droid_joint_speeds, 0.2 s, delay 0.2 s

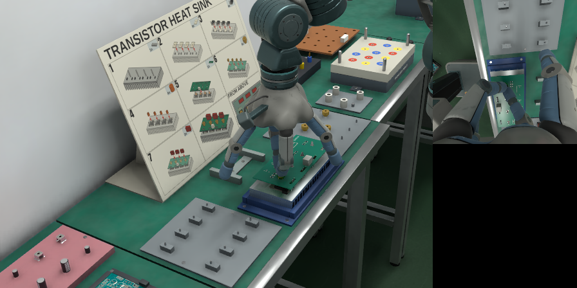R joints 13 -76 19 96 0 65 108, 397 316 83, 0 -1 -100, 71 -70 0, 0, tips 0 -7 157, 97 0 156, 0 7 157, -98 0 156. Torso joints 489. Camera -91 1048 659, 56 -65 -51, -78 -62 -6

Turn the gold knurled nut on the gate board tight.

[-0.06, 0.05, -0.05, 0.08, 0.04, -0.05, 2.04, 1.00, 0.000, 0.000, 0.000, 0.000, 0.000, 0.000, 0.000, 0.000, 0.000, 0.000, 0.000, 0.000, 0.000]
